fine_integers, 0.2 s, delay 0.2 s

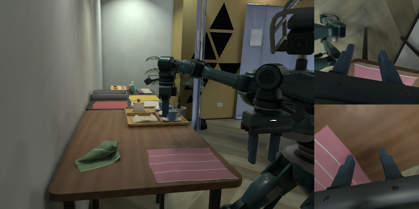R 499 -190 934, 0 0 -100, -33 -94 1, 47. L 350 278 929, 0 -1 -100, 100 0 0, 46. Base. Camera 728 794 1185, -19 -96 -21, -98 19 2
49874,-18952,93440,30917,-5282,-48,4663,35001,27820,92890,22167,22233,-93,4585,0,0,0

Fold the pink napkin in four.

49285,-17479,92448,30186,-8541,-48,4663,37674,24525,91700,22171,22227,-103,4585,-1,7,0
